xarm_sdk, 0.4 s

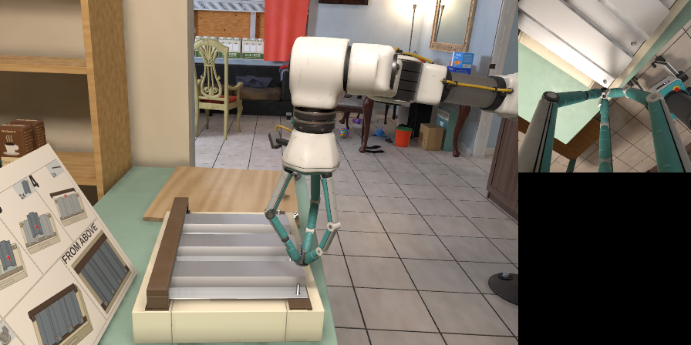R 562 240 142, 0 0 -100, -93 -36 0, 8, tips 0 -12 199, 10 5 198, -8 4 198. Base. Camera 517 855 483, 18 -93 -32, -98 -21 4
arm.set_servo_cartesian([561.7, 240.0, 141.8, -179.9, 0.2, -68.8])
arm.set_gripper_position(38)
arm.move_thumb(0.0, -11.5, 198.7)
arm.move_index(9.5, 4.9, 198.2)
arm.move_middle(-7.6, 4.3, 198.1)
base.move(0.0, 0.0, 0.0)

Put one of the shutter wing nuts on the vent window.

arm.set_servo_cartesian([562.3, 237.7, 130.9, -179.2, -0.2, -69.5])
arm.set_gripper_position(0)
arm.move_thumb(0.0, -1.4, 195.4)
arm.move_index(-0.9, -3.7, 193.3)
arm.move_middle(0.4, -2.6, 194.1)
base.move(0.0, -0.1, 0.0)
